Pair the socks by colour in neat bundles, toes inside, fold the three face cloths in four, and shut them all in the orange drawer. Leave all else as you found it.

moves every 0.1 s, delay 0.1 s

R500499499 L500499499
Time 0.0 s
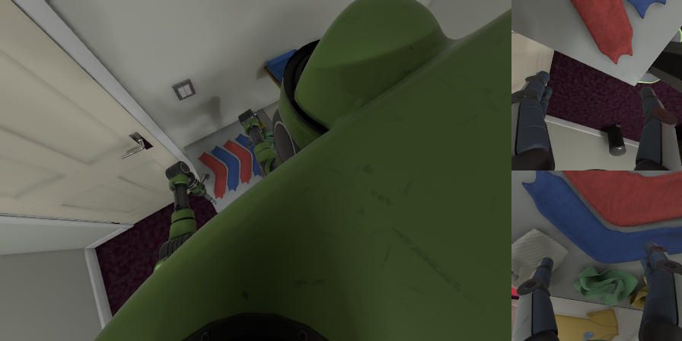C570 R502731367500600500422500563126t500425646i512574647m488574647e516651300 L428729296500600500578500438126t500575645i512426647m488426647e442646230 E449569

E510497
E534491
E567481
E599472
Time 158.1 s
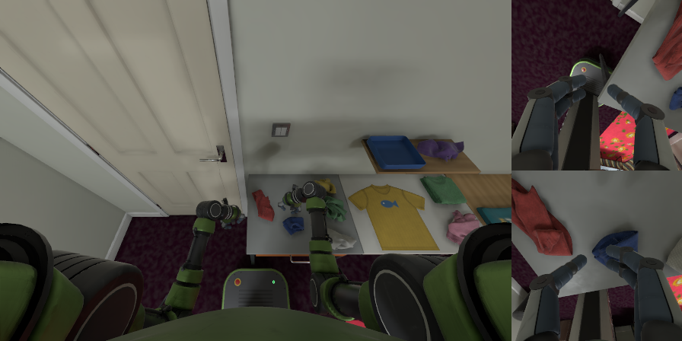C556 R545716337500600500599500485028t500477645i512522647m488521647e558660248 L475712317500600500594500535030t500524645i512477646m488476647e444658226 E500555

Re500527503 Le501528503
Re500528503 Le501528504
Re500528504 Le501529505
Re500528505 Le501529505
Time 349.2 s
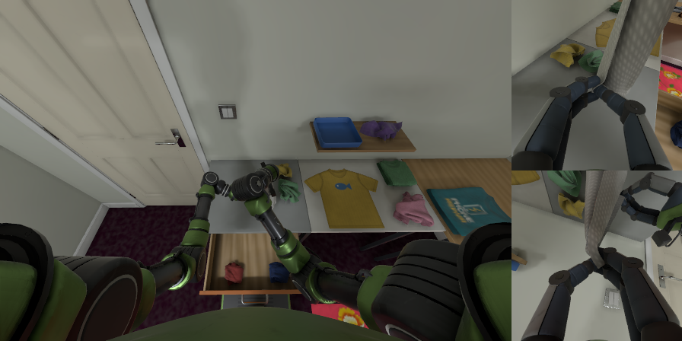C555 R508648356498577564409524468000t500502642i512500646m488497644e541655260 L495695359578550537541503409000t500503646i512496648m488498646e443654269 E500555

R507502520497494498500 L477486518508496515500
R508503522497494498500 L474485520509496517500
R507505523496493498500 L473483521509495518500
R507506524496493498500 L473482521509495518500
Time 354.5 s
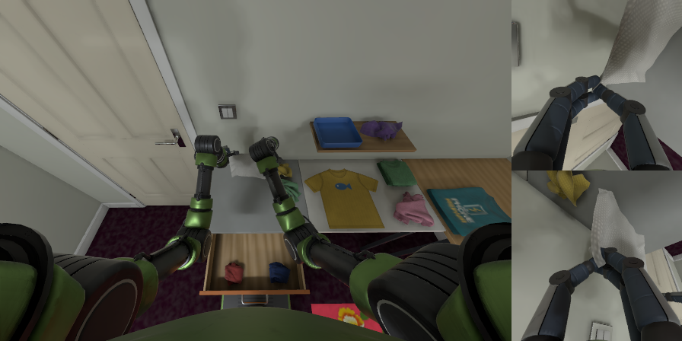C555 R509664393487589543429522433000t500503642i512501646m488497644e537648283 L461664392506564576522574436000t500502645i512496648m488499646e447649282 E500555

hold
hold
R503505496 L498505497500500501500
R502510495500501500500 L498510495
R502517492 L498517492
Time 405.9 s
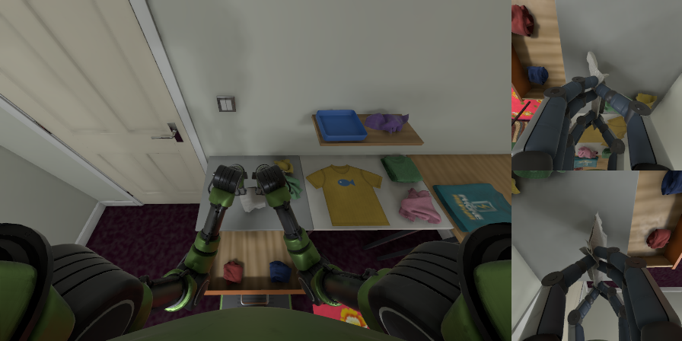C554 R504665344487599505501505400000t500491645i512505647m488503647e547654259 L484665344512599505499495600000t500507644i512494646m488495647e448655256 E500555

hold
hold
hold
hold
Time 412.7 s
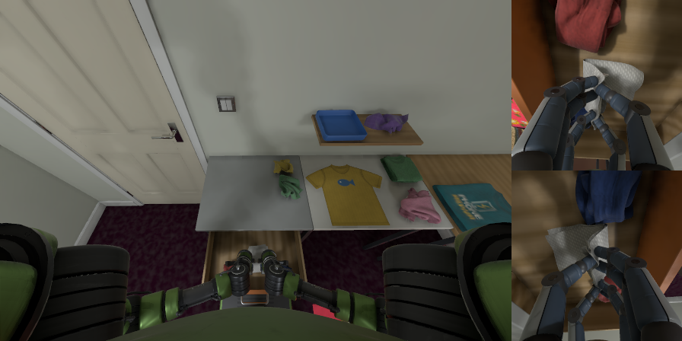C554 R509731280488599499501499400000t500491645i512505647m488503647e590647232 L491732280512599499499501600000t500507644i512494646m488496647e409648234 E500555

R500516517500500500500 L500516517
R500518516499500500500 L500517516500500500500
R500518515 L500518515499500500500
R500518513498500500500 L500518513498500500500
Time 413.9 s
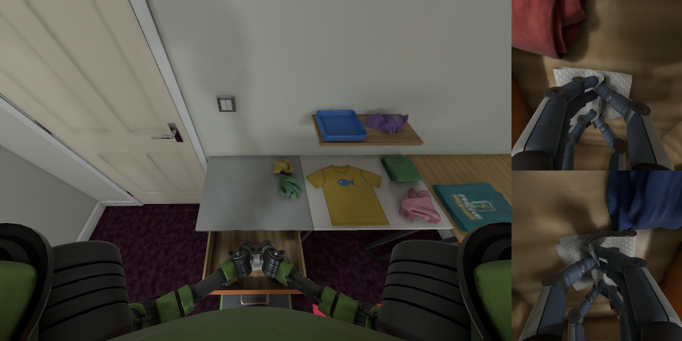C554 R509744290488599496501496400000t500491645i512505647m488503647e579650230 L491744289512599496499504600000t500507644i512494646m488496647e419651232 E500555

hold
hold
R500500500
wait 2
R500499501 L500499501
R500499502 L500499502
R499497503 L500497503
R499496504 L500496504
R499496504 L500496504500500499500
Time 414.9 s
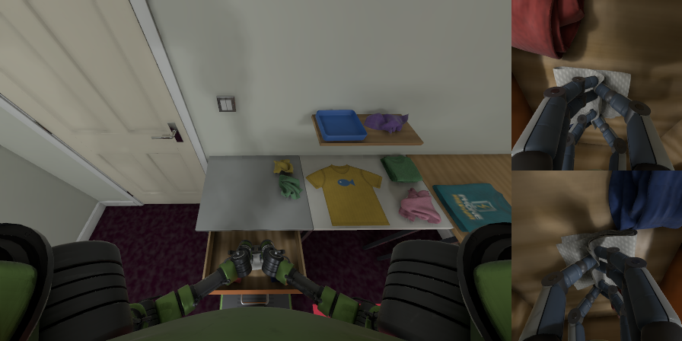C554 R509743290488599496501496400000t500491645i512505647m488503647e579650230 L491743290512599496499504600000t500507644i512494646m488496647e420651232 E500555

hold
R499500499499500500500 L500500499
R500502496 L501502496499500500500
R500504494498500500500 L501504494
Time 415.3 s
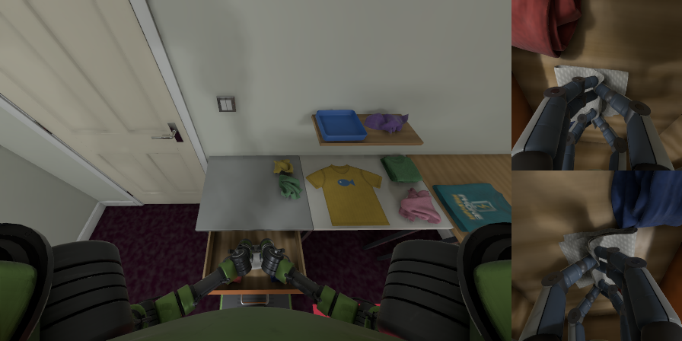C554 R509743291488599495501495400000t500491645i512505647m488503647e578650229 L491743291512599496499504600000t500507644i512494646m488496647e420651231 E500555

R500505494 L500505494498500500500
R500506494 L500506494
R500506495 L500506495
R500505496 L500505496
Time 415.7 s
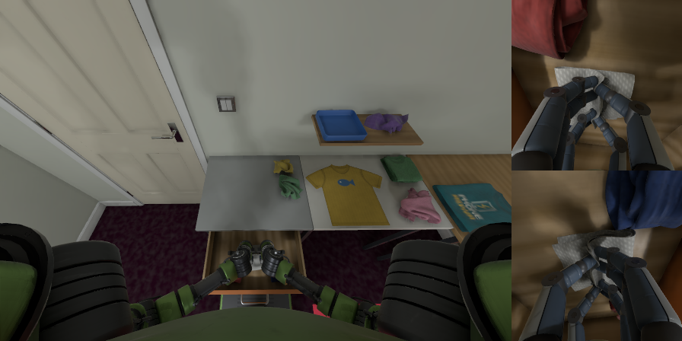C554 R509744289488599494501494400000t500491645i512505647m488503647e579650230 L491744289512599494499506600000t500507644i512494646m488496647e420651232 E500555

R500504497 L500504497
R500502498
hold
hold
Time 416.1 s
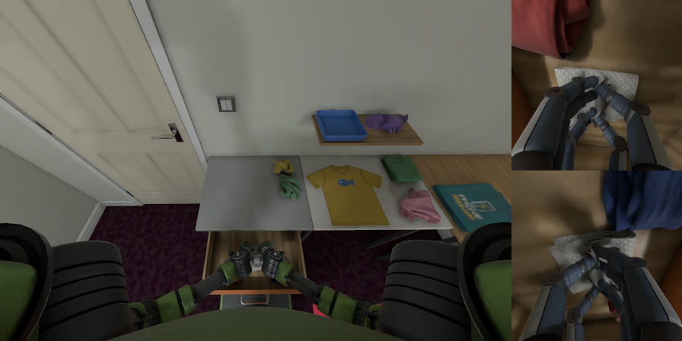C554 R509745288488599494501494400000t500491645i512505647m488503647e579650230 L492745288513599494499506600000t500507644i512494646m488496646e420651232 E500555

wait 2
R501501501t500525484i500479488m500480488 L498502500t500476485i500518490m500519489
R501501503t500507494i500497496m500499496 L498501502t500495495i500501497m500501496
R500501504t500485500i500518499m500515499 L499501503t500517501i500482501m500484500
R500501504t500477501i500523500m500522500 L499501504t500525501i500476501m500474500
R500500505t500473502i500528501m500530501 L500501505t500529502i500474501m500471501
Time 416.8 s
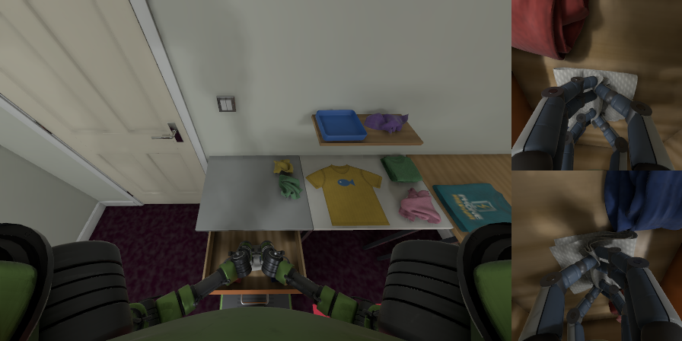C554 R509746289488599494501494400005t500487643i512511645m488508645e578651230 L491745289512599494499506600006t500512644i512487645m488490645e420651232 E500555

R500500505t500485501i500517501m500520501 L500500505t500516501i500486501m500483501
R500499505t500495500i500507500m500510500 L500500505t500505500m500493500
R500500504m500502500 L500500505
R500500505 L500500505t500497500i500503500m500502500
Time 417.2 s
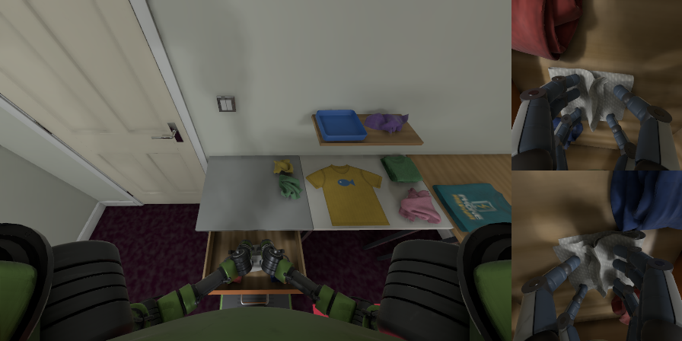C554 R509745291488599494501494400047t500467645i512532646m488531646e577651230 L491746290512599494499506600048t500533645i512468647m488468646e422651232 E500555

R500500505t500504500i500496500m500497500 L500499505t500493499i500506499m500506500
R500500505t500508498i500494499m500494499 L500499505t500490498i500509498m500508499
R500500504t500509498i500493499m500493499 L500499505t500493499i500507499
R500500504t500498501i500502501m500502501 L500500505
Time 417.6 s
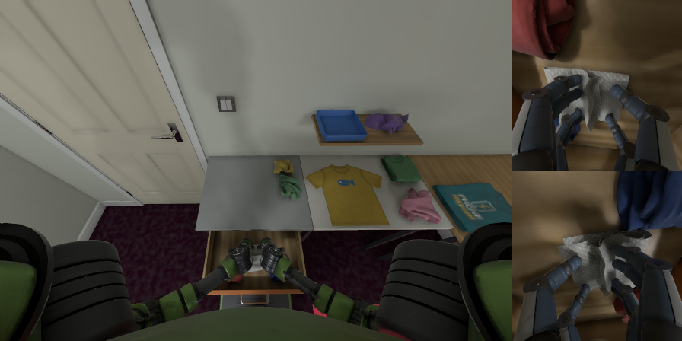C554 R509746293488599494501494400039t500472644i512528646m488528646e576651230 L491745292512599494499506600034t500526644i512474646m488474646e423651232 E500555

R500500504i500504501 L500500504m500502500
R500499503m500505501 L500500503t500500501
R500499502 Lt500501501
Lm500500501
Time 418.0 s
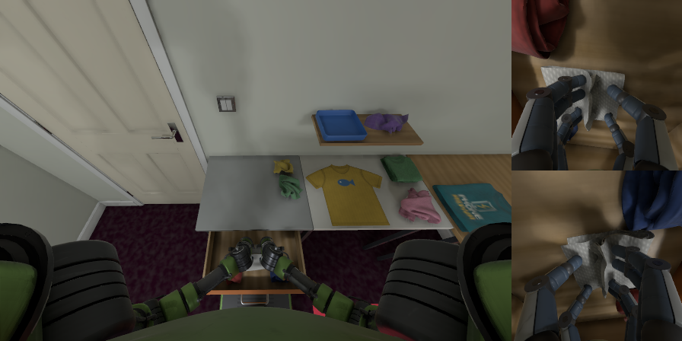C554 R509746294488599494501494400044t500469646i512530647m488530647e575651230 L491746294512599494499506600030t500524644i512477646m488476646e424652232 E500555

Rt500499500i500501500 Li500500501
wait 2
Rt500509500i500491500m500491500 L500499499t500493498i500506498m500506498
R500499499499500500500t500513500i500488500m500488500 L500498499t500482494i500514496m500514496
R500497498t500513500i500488500m500488500 L500497498t500473488i500522492m500522492
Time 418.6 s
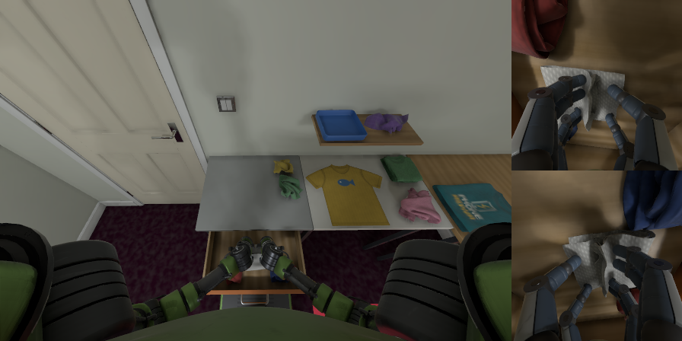C554 R509745294488599494501494400039t500472646i512528647m488527647e575651230 L491745294512599494499506600026t500522644i512479646m488479646e423652232 E500555

R500496497499499500500t500505500i500495500m500496500 L500496497499500500500t500474487i500521492m500521492
R500496496t500513495i500490497m500490497 L500496496t500482491i500517494m500517494
R500496495499499501500t500524489i500481493m500481493 L500496496t500486494m500514495
R500497495498500501500t500530483i500475489m500475489 L500497495499501500500i500515494
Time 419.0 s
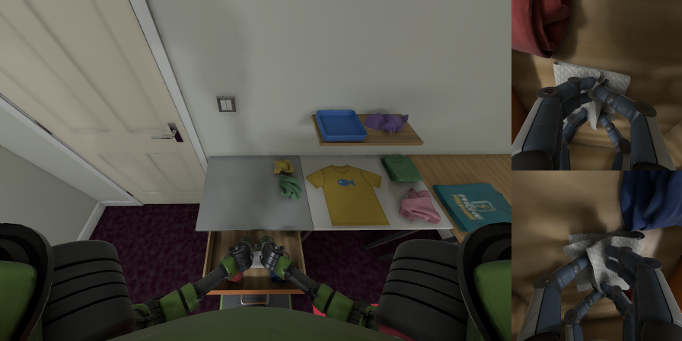C554 R509744293488599493501493400014t500485644i512516646m488517646e576651229 L491744293512599493499507600000t500505638i512491643m488492642e423651231 E500555

R500498494t500495503i500502502m500502502 L500498494498501500500i500514494m500513495
R500499494498500500500t500497503i500500501m500501502 L500499494498500500500t500489495i500513495m500512496
R500500494t500505499i500493498m500495499 L500499494498500500500t500492497i500510496m500509497
R500500495t500512495i500490496m500491496 L500500495t500494499i500508498m500507498
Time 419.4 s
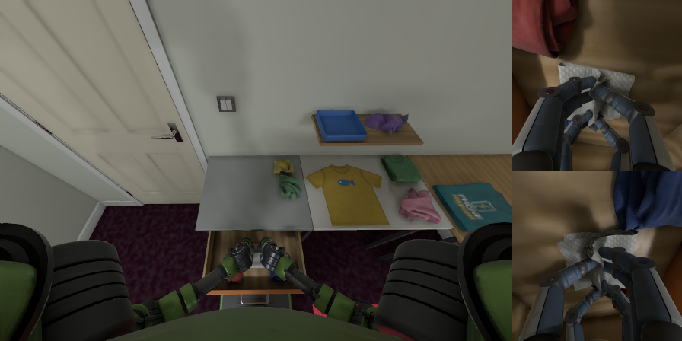C554 R509744292487599491501491400002t500491642i512511645m488511645e576651229 L491744291512599492499508600000t500505639i512491644m488492644e422651231 E500555

R500500496499500500500t500507497i500494498m500494498 L500500496t500497500i500506498m500504498
Rt500502500i500497500m500498500 Lt500499501i500504499m500502499
Rt500499501i500499501m500500501 Lt500501502i500502500m500501500
Rt500498502i500500501m500501501 Lt500503502i500501500m500500501
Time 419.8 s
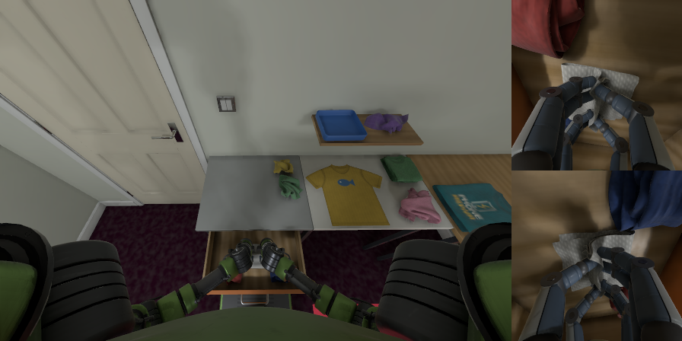C554 R509744290488599490502490401000t500493643i512509645m488509645e577651229 L491744290512599491499509600000t500507642i512491645m488491645e422651231 E500555

Lt500503502i500500501m500499501
Rt500498501i500501500m500501501 Lt500503502
Rt500499501 Li500499501
Rt500499501i500501501m500501501 Lt500502501
Rt500499501m500501501 Lm500499501
hold
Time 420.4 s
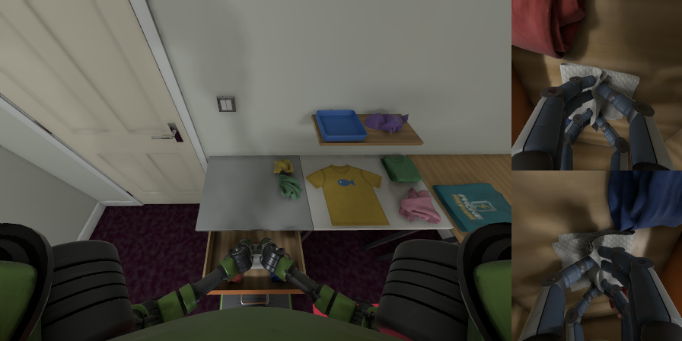C554 R509744290488599490502490401004t500490645i512511646m488511647e577651229 L491744290512599491499510600004t500511645i512491646m488490646e422651231 E500555

hold
Li500499500
R500502499 L500503499
R500505498 L500506499t500501501
R500507498500501499500 L501508498
R500508498 L501508499500499500500
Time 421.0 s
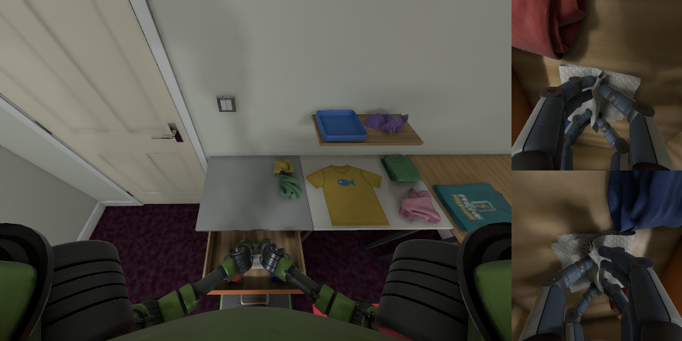C554 R509745290488599490501490401004t500490645i512511647m488511647e576651230 L491745290512599491499510600005t500512645i512490646m488490646e422651232 E500555

R500504499 L501507499
R501500500501500500500
R500499500 L500504499
R500500500 L500503499
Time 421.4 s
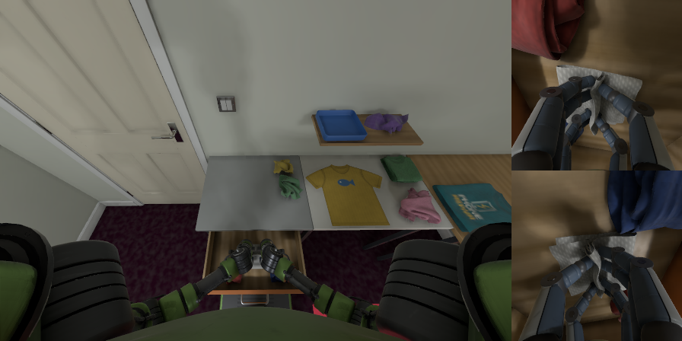C554 R509746290488599490501490400004t500490645i512511647m488511647e576651230 L491747290512599491499509600004t500511645i512490646m488490646e422651232 E500555

R500502499 L500502499
hold
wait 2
R500500500t500498500i500502500m500502500 Lt500503501i500498501m500498501
R500500501t500489501i500510500m500510500 L499501500t500511501i500490501m500490501
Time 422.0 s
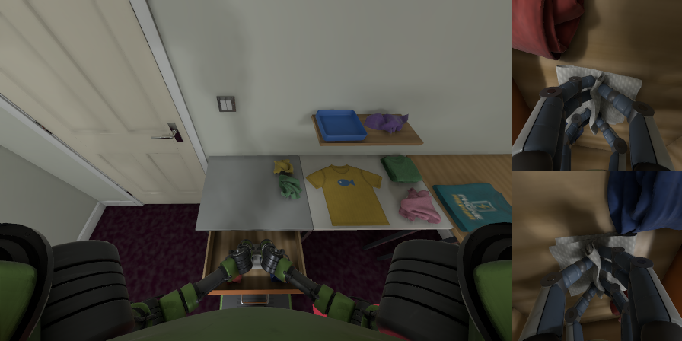C554 R509746290488599491501491400004t500490645i512511646m488511647e576651230 L492747290512599491498509600004t500511645i512489646m488490646e422651232 E500555

R500500502t500480501i500518500m500518500 L499501501t500519501i500482501m500482500
R500500503t500479500i500520500m500519500 L499501502t500521501i500480500m500480500
R500500504i500518500 L500501503t500520501i500482500
R500500504t500491500i500509500 L500502504501500500500t500517500i500490499
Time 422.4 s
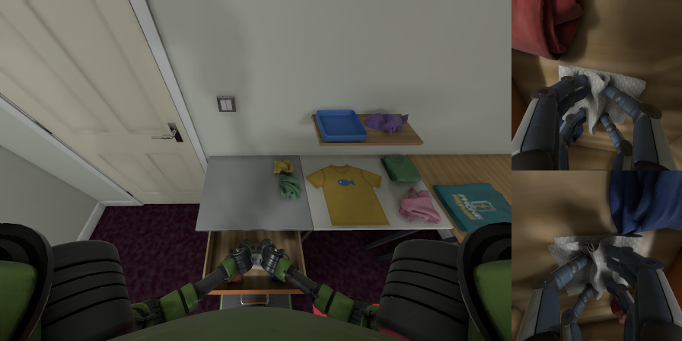C554 R509746290488599491501491400033t500474646i512524646m488525647e576651230 L491746290512599491498509600029t500522645i512476647m488476647e423651232 E500555

R500500505501500500500t500495500i500503500 L500502504t500514500i500497500
R500500505t500496500 L499502504t500511500
R500501505 L499502504
R499501505 L499502504500501500500t500498500i500502499m500504499
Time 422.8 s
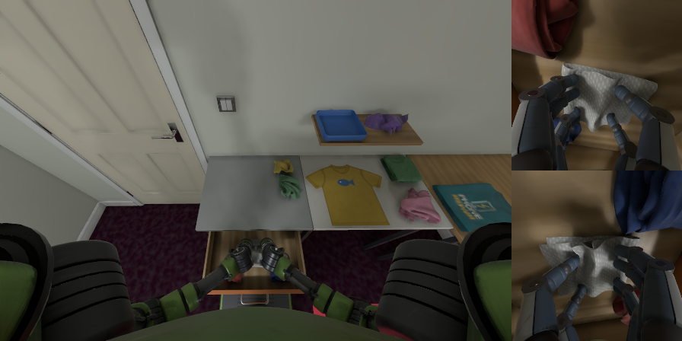C554 R508748291488599491501491400049t500466645i512533646m488532647e574653230 L491748291512599492499508600051t500536644i512467647m488468647e422653232 E500555

R499501505m500499500 L499502504t500489499i500507498m500509498
R499501504t500504500i500497500m500496500 L499503505t500481497i500512497m500514497
R500501504501500500500t500508499i500494499m500493499 L499502504500500500500t500480496i500513498m500513497
R500502504t500510499i500492499m500492499 L499502504t500489498i500508499
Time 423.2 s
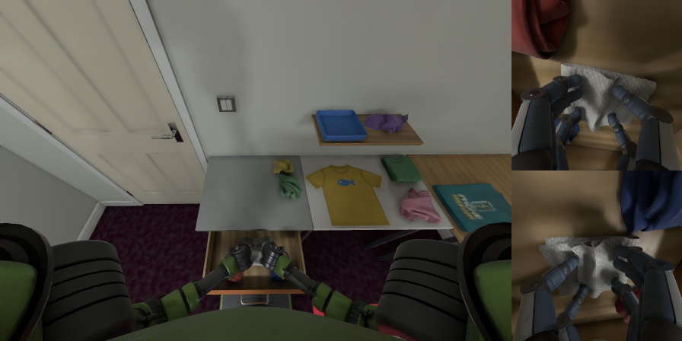C554 R509747293488599492501492400049t500466645i512532646m488531647e574651230 L491747293512599492499508600038t500529644i512473645m488475645e424652232 E500555

R500502503t500507499i500494499 L500501503t500496500i500504500m500504500
R500501503i500496500 L500501503t500502502i500501501m500501501
Rt500501500 L500502502t500503503i500500502m500499502
R500501501 Lt500504503i500499502
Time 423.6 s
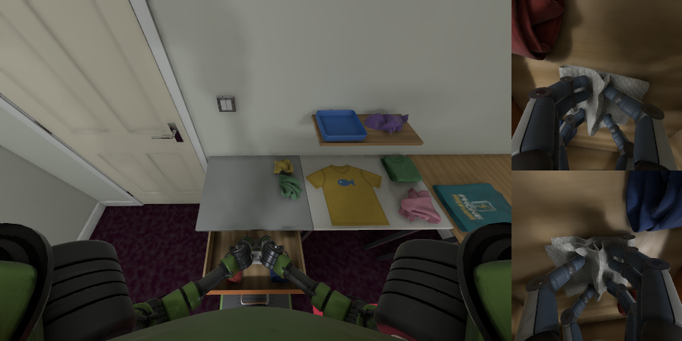C554 R509747295488599492501492400033t500475644i512526646m488524646e573652230 L491747294513599492499508600019t500518642i512480645m488483644e425652232 E500555

R500502500t500499501 L500503500
Li500500501m500500501
Ri500499501
Rt500498501
Rm500500501
hold
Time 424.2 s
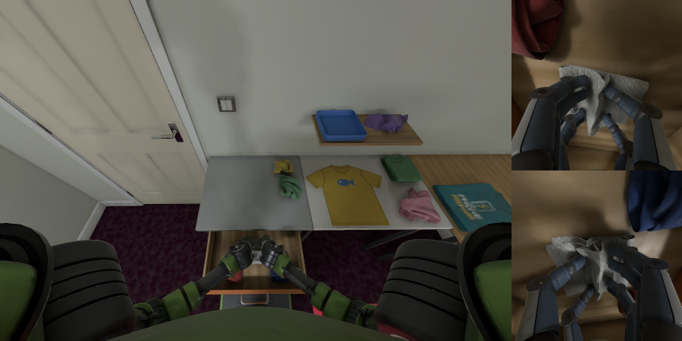C554 R508748295488599492501492400033t500474645i512526646m488524647e572653231 L491749294512599493499507600020t500518643i512480646m488482646e424653232 E500555

L500503500
R500501501 L500502501501500500500
R500499501501499500500t500499501 L499500501t500504502
R501498501 L499499502
R501497501i500498500 L499498502501500500500
R500498501501500500500m500499500
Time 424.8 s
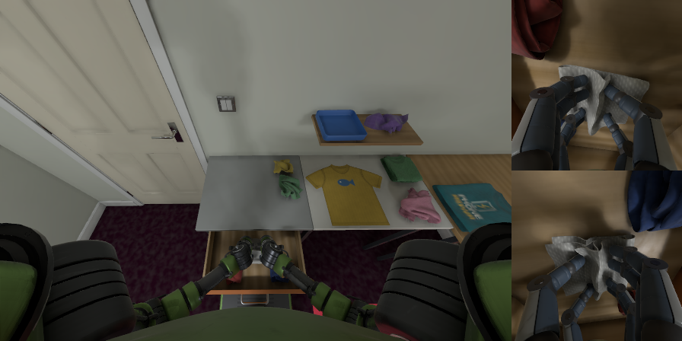C554 R508748295488599493502493400034t500473646i512526647m488523647e573653230 L490748295512599494499507600022t500520644i512479646m488482646e424653232 E500555

Rt500501500
hold
Ri500499500
Rm500499500
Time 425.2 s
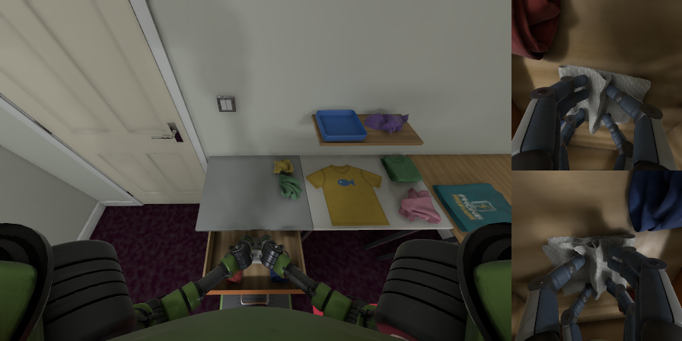C554 R509746295488599494501494400032t500474646i512524647m488522647e574652230 L491746295512599494499506600023t500521645i512480646m488482646e425652232 E500555

Ri500498500
Rt500508497i500493498m500494498 Lt500494498i500506499m500505499
Rt500519493i500485495m500486495 Lt500483494i500514496m500513496
Rt500528487i500478491m500478491 Lt500474487i500521491m500521491
Rt500526488i500479492m500479492 Lt500474486i500521490m500521490
Ri500484494m500484494 Lt500482490i500516493m500517492
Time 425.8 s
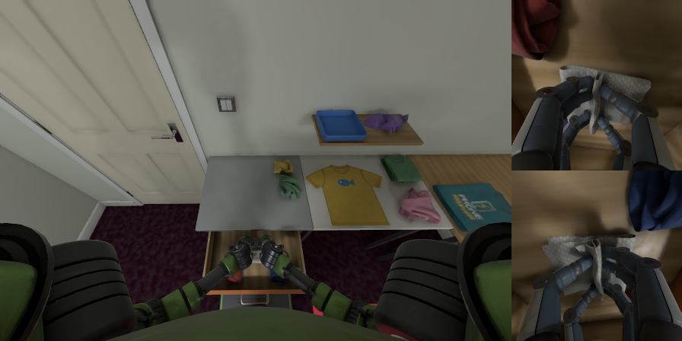C554 R509746295488599494501494400000t500492639i512510642m488509642e574652230 L491746295512599494499506600000t500506639i512492642m488493643e425652232 E500555

R501500499m500485495 Lt500485492m500516493
Rt500515493i500486495m500484494
Lt500484492m500516493
Rt500517492i500485494m500484493 Li500515494
Rm500483492 Lm500516492
Rt500518491 Lt500483491i500516493m500517492
Rt500518490i500484492 Lt500482490
R500499499m500482491 L499499499
R501495498t500518490 L499495498m500518491
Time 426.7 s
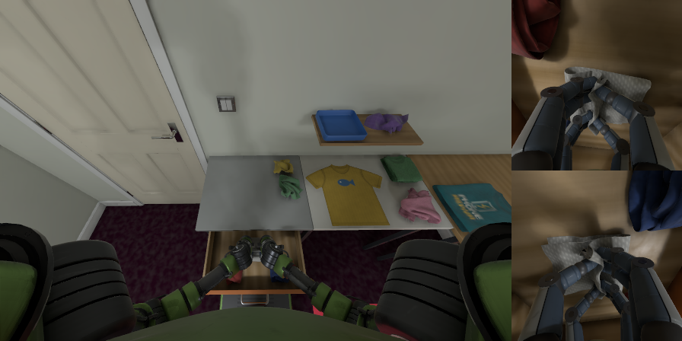C554 R509746295488599494501494400000t500493640i512508644m488508644e574652230 L491746295512599494499506600000t500506640i512493644m488493644e425652232 E500555

R501490496501500501500 L499490496501499500500i500516492
R501485494 L499484494
R501480493502500500500 L499479493
R501475492502500500500 L499474492502500500500
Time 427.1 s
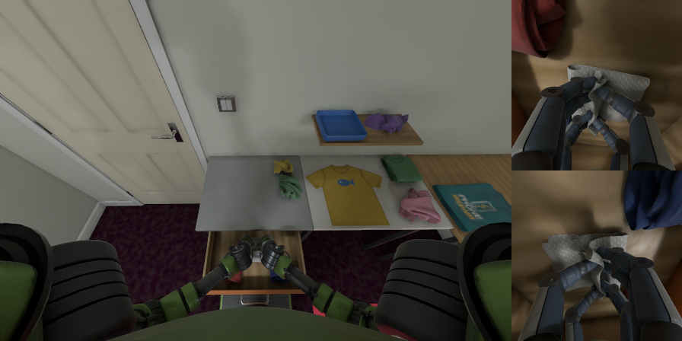C554 R509744294488599494501494400000t500493640i512508643m488508644e575651229 L491744294512599495499505600000t500506640i512493644m488494644e423651231 E500555

R501472492502500500500 L499471492502500500500
R501470494503500500500 L498469493503500500500
R501469495 L499469495
R501470497503500500500 L499470497502500500500
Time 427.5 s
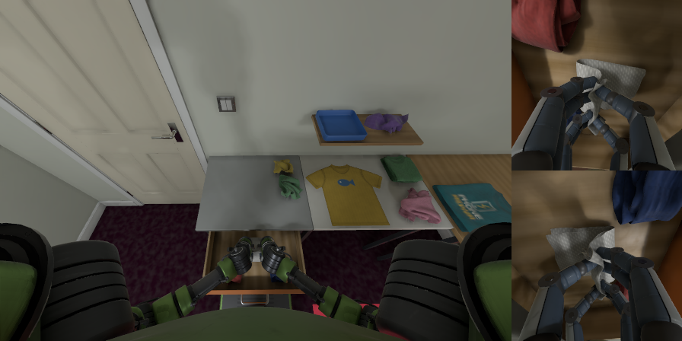C554 R509734292487599497502497400000t500493640i512508643m488508644e581649227 L491734292513599497499503600000t500506640i512493644m488494644e417649229 E500555

R501472498 L499472498502500500500
R501476499502500500500 L499476499502500500500
R501481499 L498481499
R502488499 L499487500
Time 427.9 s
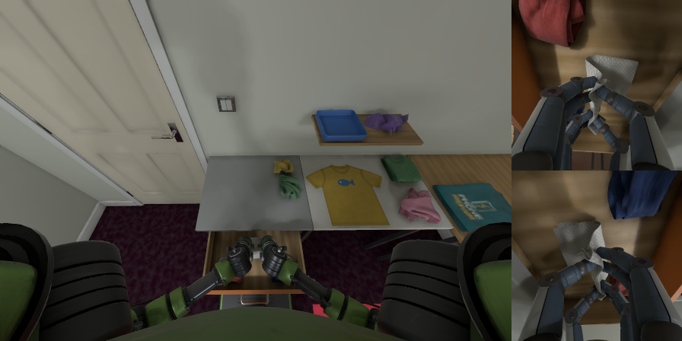C554 R509725292487599500502500400000t500493640i512508643m488508644e584648226 L491725291513599499499501600000t500506640i512493644m488494644e414648228 E500555

hold
hold
hold
hold
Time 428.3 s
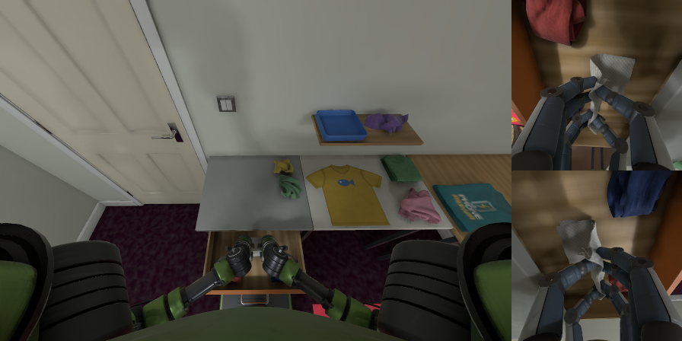C554 R509723292487599500502500400000t500493640i512507643m488508644e585647226 L491723292513599500499500600000t500506640i512493644m488494644e414648228 E500555

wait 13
R501494501 L498494501501500501500
R500488504 L498488503
R500479506501501499500 L498479506
R500473509502501499500 L498473508502500500500
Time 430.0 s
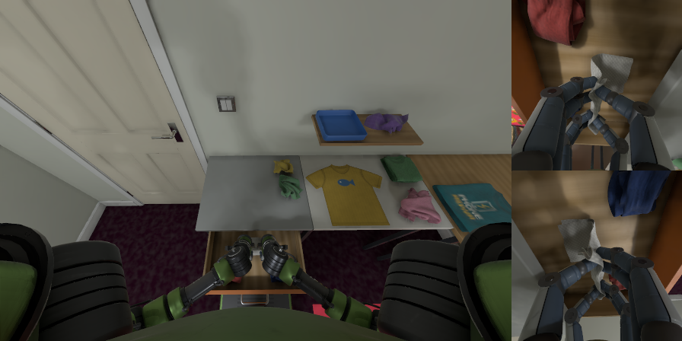C554 R509721292487599500502500400000t500493640i512507643m488508644e585647226 L491721292512599500499500600000t500506640i512493644m488494644e414648228 E500555

R499466511 L498467510
R499463512 L499463512502500500500
R499461513502500500500 L499461513502500501500
R499461515 L499461515502500501500
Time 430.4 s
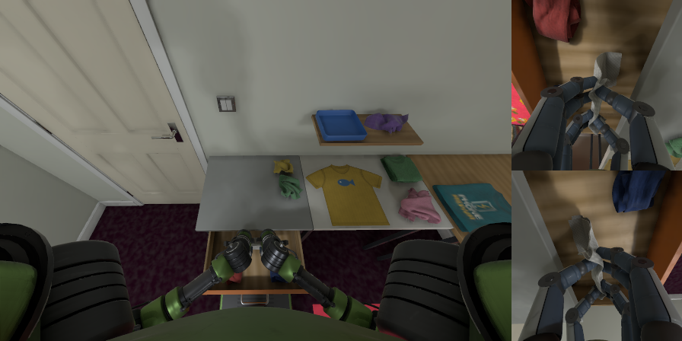C554 R508709296488599502501502400000t500493640i512508643m488508644e583648225 L491709296512599502499498600000t500506640i512493644m488494644e415648226 E500555

R499462517502500500500 L498462517502500500500
R498464520 L498464520502500500500
R498466524 L498466523
R498467526501500499500 L497467525
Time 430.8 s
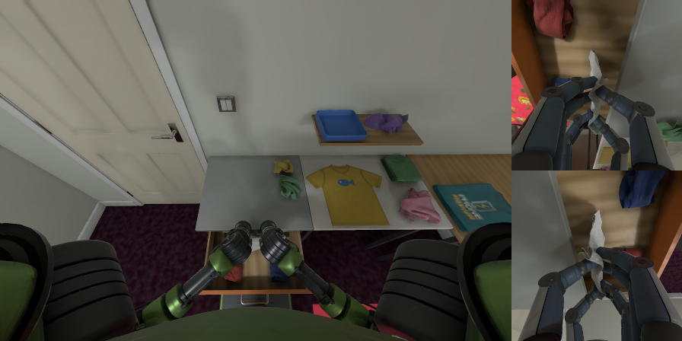C554 R508698302488599503501504400000t500493640i512508643m488508644e580649225 L490698301512599504499496600000t500506640i512493644m488494644e417649226 E500555

R498469528 L497469528501500500500
R498471529502500500500 L497471529
R498478531 L498477531
R499485532 L498484533
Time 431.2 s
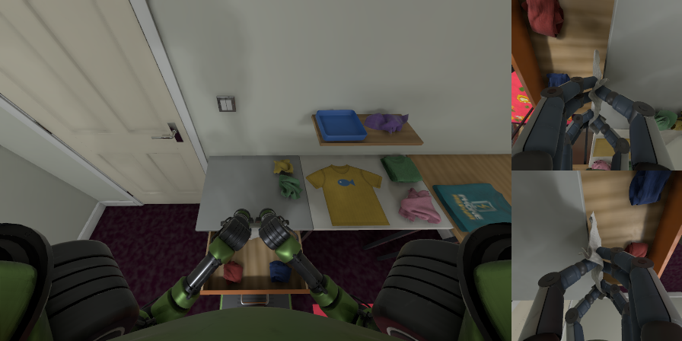C554 R507688312488599505501505400000t500493640i512507643m488508644e570652229 L489688312512599505499495600000t500506640i512493644m488494644e427652229 E500555

R499494535500501500500 L498494535
R499502537 L498502537
R498508538499500500500 L497508538
R499511539499500500500 L497511539499500500500
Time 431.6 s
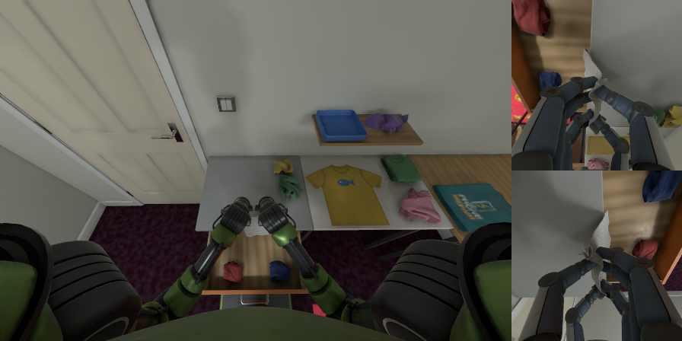C554 R506687322488599504500505400000t500493640i512508643m488508644e564654234 L489687322512599505499495600000t500506640i512493644m488494644e433653233 E500555

R499515538499500500500 L498514537
R500518536499500500500 L498518536
R500522534499500500500 L499521534499500500500
R500523533499500500500 L499523533499499500500
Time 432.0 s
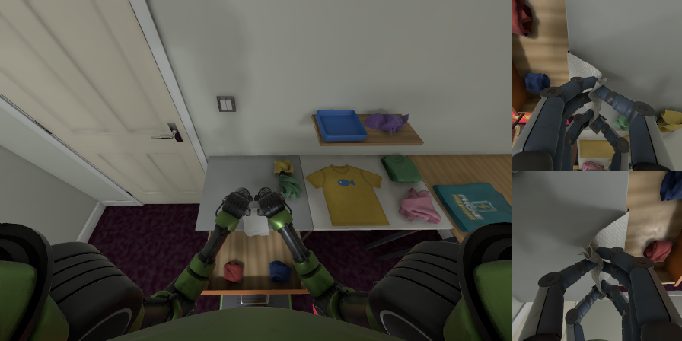C554 R506693336488599502501502400000t500493640i512507643m488508644e556655244 L488693335512599503499497600000t500506640i512493644m488494644e441655242 E500555

R500525532 L499525533499499500500
R501526532499500500500 L499526532499500500500
R501526532498500500500 L499526532498500500500
R501526532 L499526532
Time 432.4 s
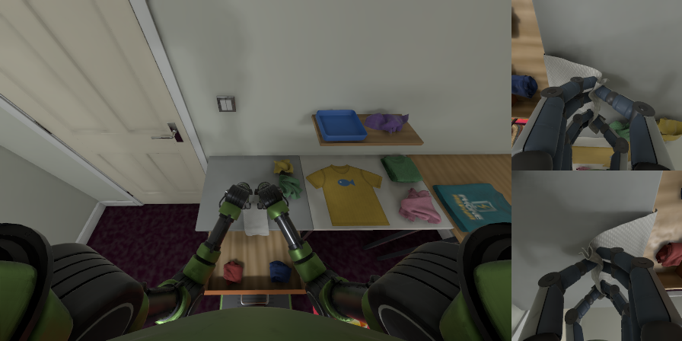C554 R506700345488599501501501400000t500493640i512508643m488508644e553655250 L488700345512599501499499600000t500506640i512493644m488494644e444655248 E500555

R500526532498501500500 L498525532498500500500
R500526531497501500500 L498525532498500500500
R501524530497500499500 L498524530497500500500
R501522527497500499500 L499522527
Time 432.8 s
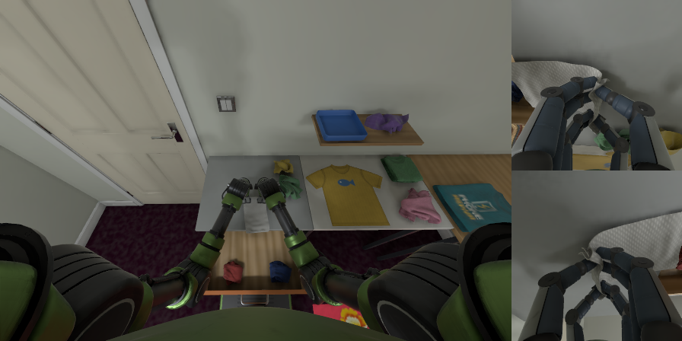C554 R506709356488599497501498400000t500493640i512507643m488508644e549654259 L488708355512599498499502600000t500506640i512493644m488494644e448654258 E500555

R501518522 L499518522498500500500
R501514517 L499514517
R501509510 L499509510
R501505504500500500500
